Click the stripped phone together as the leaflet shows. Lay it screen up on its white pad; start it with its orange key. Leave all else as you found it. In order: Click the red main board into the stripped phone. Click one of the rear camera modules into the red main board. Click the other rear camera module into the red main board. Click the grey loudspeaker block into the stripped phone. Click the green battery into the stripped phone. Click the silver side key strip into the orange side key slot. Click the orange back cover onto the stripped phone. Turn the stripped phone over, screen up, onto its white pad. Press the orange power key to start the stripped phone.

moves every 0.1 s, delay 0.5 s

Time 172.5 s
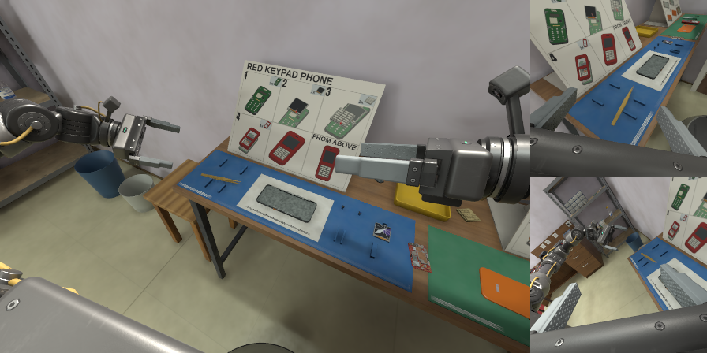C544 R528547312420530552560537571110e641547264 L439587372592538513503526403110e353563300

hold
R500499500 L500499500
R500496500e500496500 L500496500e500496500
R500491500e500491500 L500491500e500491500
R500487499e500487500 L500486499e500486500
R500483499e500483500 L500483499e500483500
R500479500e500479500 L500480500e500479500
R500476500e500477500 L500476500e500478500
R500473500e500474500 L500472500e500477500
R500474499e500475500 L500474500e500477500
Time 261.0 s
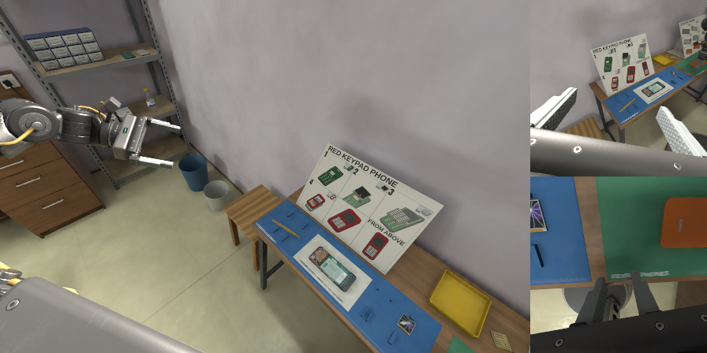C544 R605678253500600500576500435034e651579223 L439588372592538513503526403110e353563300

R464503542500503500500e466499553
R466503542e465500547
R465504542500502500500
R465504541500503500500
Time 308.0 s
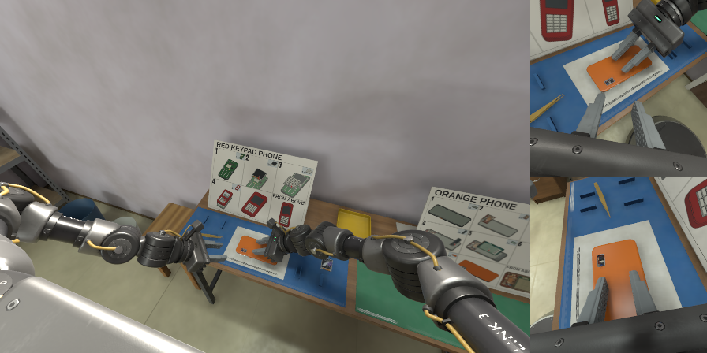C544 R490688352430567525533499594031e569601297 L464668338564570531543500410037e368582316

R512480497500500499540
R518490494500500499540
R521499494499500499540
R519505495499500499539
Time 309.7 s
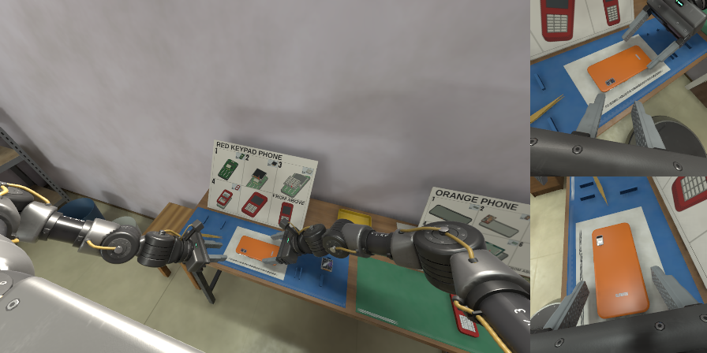C544 R501685347433571524533500594087e582595297 L464668337564570531543500410037e368582315

hold
R500500499500500500460
R500500499500500500460
R501500500500500500460
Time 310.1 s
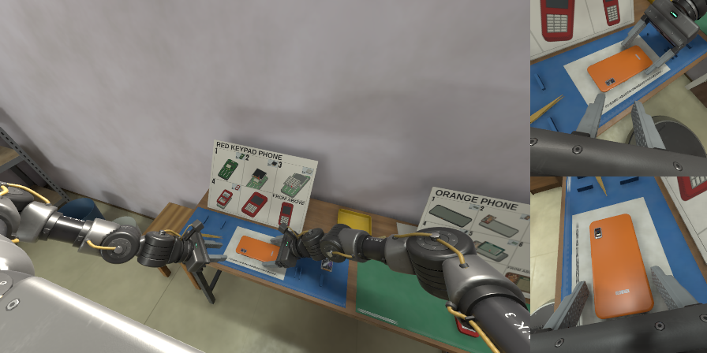C544 R501689347434571524534500594087e580598295 L464668337564570531543500410037e368582315

R500500500500500500460
R500500500500500500490
R500500500500500500490
R500500500500500500490
hold
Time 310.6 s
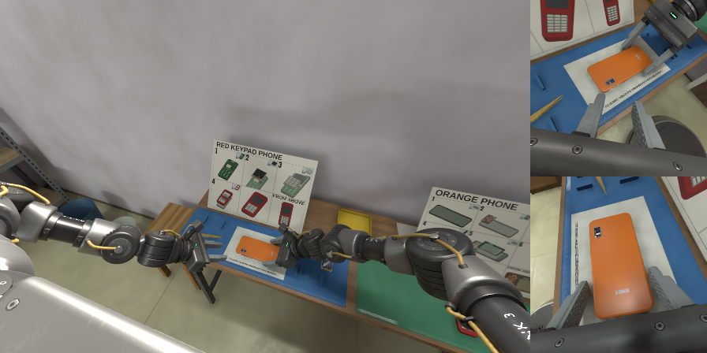C544 R501690347434571524534500594075e580598295 L464668337564570531543500410037e368582315

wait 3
R500497500 L500497495499498499500
R500493500 L498494490498496497540
R500487500500501502500 L497489481496494495540
R500483499500501504500 L496485474494492493540
R500481498499500507500 L495480468493490491540
R499482498498501510500 L494478465492489489528
R498485497498502514500 L494478464492488488500
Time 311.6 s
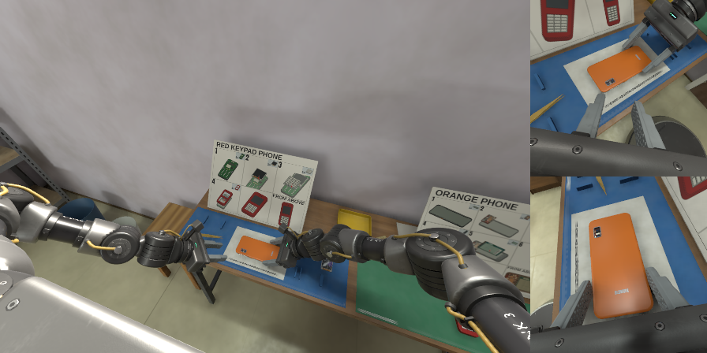C544 R501690346434571524533500594074e580598295 L464668336564570531544499410037e367582315

R498489496497502516500 L495479465492487487500
R498491496496501518500 L496480467493487487500
R498491497494502518500 L496481469493488487500
R498491496493502518500 L498483473493488487500
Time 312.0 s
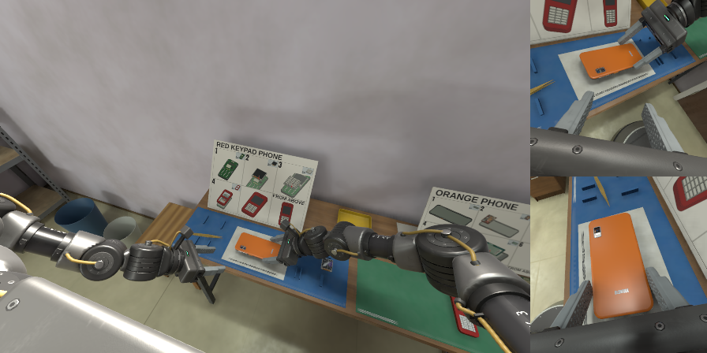C544 R501683346431568524534502594074e585595296 L462662326567566533553487416074e362580309

R499491497493502517500 L498485476494488487500
R499493497494502514500 L499489483495489489500e503517491
R498495497495502510500 L500492489497492492500
R498496498495501508500 L502494492497493493500e501513488
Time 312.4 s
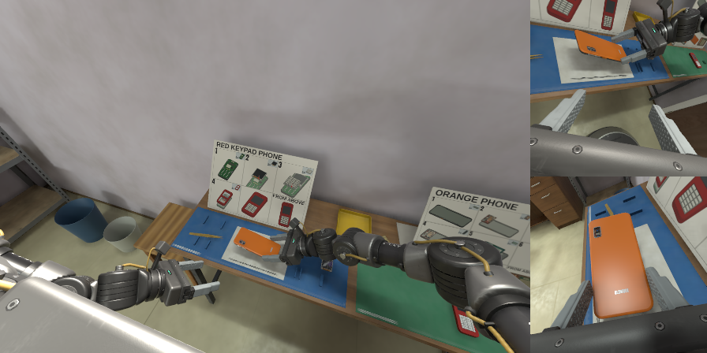C544 R500678345418552523535514593074e589601291 L459653312572558538563468430088e357581300

R499495498495501509500 L502495491497493493500e494511475
R499494497493501511500 L502494491497491490500e495514469
R498493496490502513500 L502494491496489488500e499517473
R497492496488502514500 L504495494495488487500
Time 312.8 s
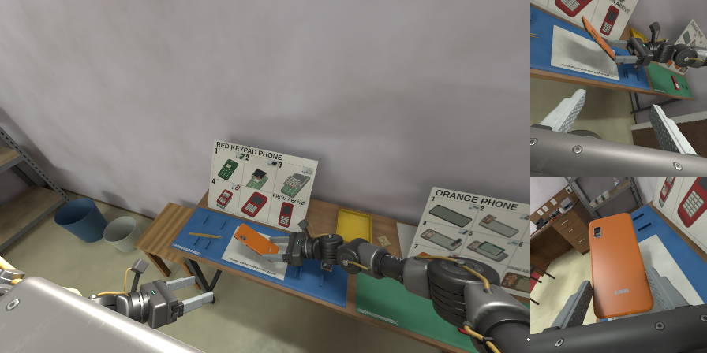C544 R500675344408534521532531590074e590608286 L458646302574550545567450445088e356586294

R498493496488502514500 L506497499495488486500
R499493497487502513500 L508500503496487486500
R498493496486502512500 L509502506496487486500
R498492496485502511500 L510504510497488486500
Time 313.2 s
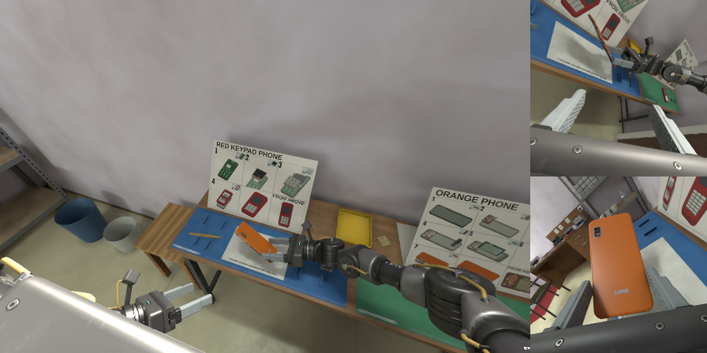C544 R499673343405523520528543586074e588612282 L459644298574544551566440455088e355591285

R498492496485502511500 L511506514497488486500
R498493496485502510500 L513508518497487486500e521530485
R498494496484502509500 L514510521497487486500e522530483
R498493496483502508500 L515512524498487486500e524530482
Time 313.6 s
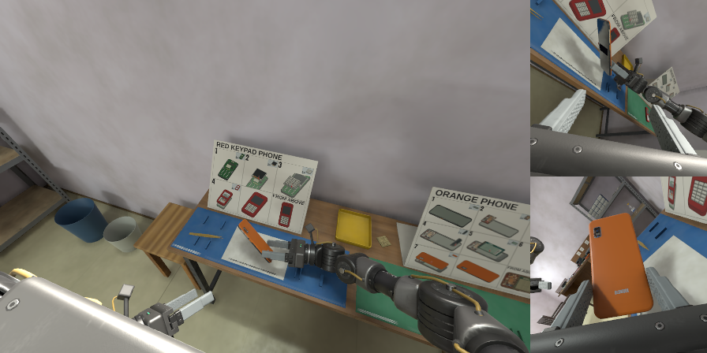C544 R498670341402507521520563575074e585618278 L461643298572533562559424472088e358601278

R498494496483502507500 L516513527498488486500e528529486
R498493496483502506500 L517515530498488486500e532529488
R498494496482502505500 L517516532499487486500e536529487
R498494496482502503500 L517517534499487487500e539529490
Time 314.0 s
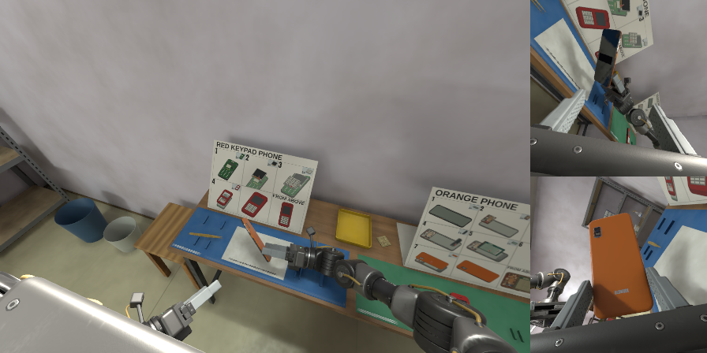C544 R497667339403496523511580559074e584622274 L466645303565522573545412485088e366613273

R498493496483502503500 L518517534499488487500e542527496
R499495496485501502500 L517516532499489488500e541523497
R499496497487501501500 L514514527500491490500e537518491
R499496498491501501500 L510511520500493492500e528513492
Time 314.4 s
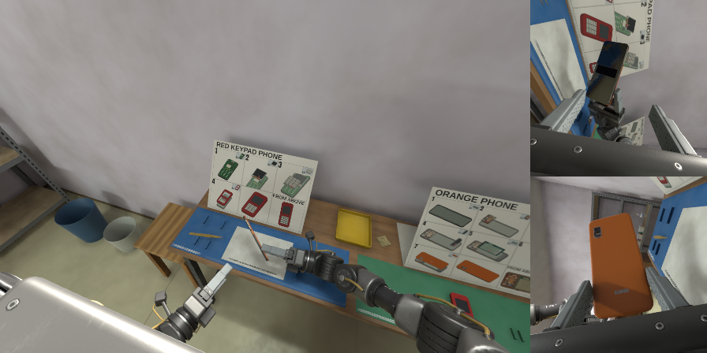C544 R496664338404493528504593536074e586625270 L473651315554511583527404495088e378626266

R499497498494501501500 L506507512499496495500
R499498499497500500500 L503502505499498498500
R499499500
L500500500
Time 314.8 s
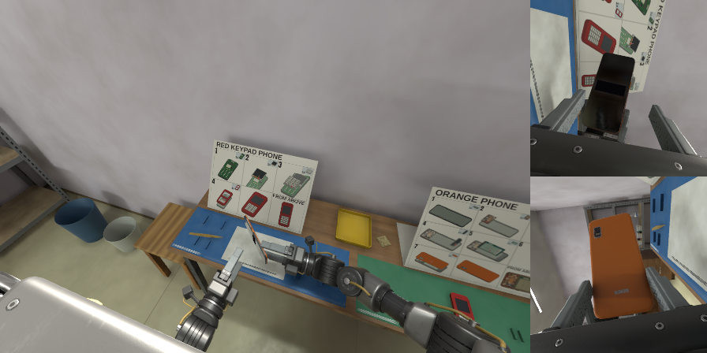C544 R495662336405497532500599511074e590626266 L480658329540503592508400499088e395637263

hold
hold
L502500503
L504500506
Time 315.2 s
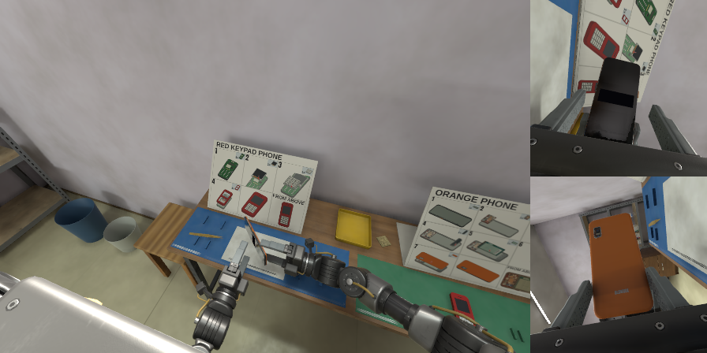C544 R495661336406500533500600500074e591627264 L483661335534500594500400500088e404641261

L508500511
L510500515
L510500516
L509500513
L505500509
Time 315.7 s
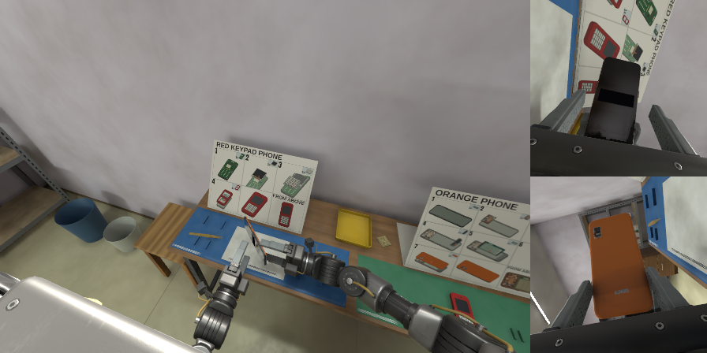C544 R495661336406500533500600500074e591627265 L484661336533500594500400500088e404641262

L502500505
L501500502
hold
hold
